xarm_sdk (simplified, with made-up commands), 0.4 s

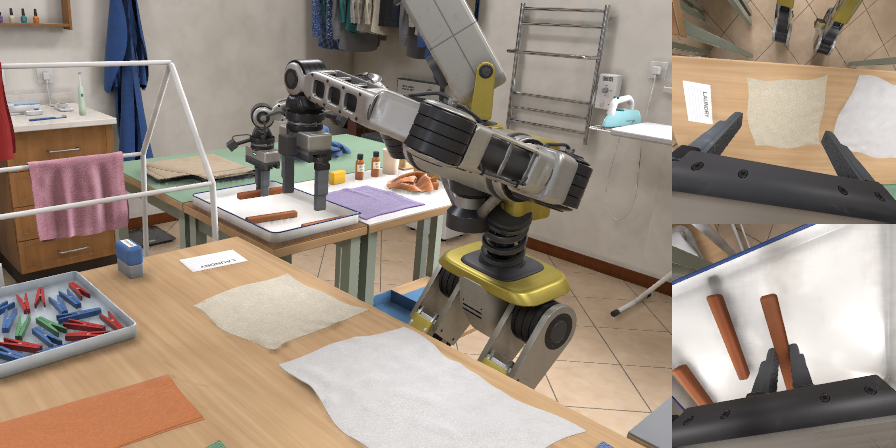R 213 -625 63, 0 -1 -100, 7 -100 1, 17. L 400 -51 226, 0 0 -100, 0 100 0, 110. Base. Camera 941 926 549, -50 -80 -32, -85 52 4
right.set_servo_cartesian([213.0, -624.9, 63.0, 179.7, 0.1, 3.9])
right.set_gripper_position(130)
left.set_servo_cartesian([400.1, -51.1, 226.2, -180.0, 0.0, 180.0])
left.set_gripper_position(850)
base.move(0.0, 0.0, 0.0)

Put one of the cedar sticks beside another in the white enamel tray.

right.set_servo_cartesian([224.9, -583.8, 61.1, 180.0, 0.1, 0.8])
right.set_gripper_position(54)
left.set_servo_cartesian([400.1, -50.9, 226.0, -179.9, 0.0, 180.0])
base.move(-0.2, 0.0, 0.0)
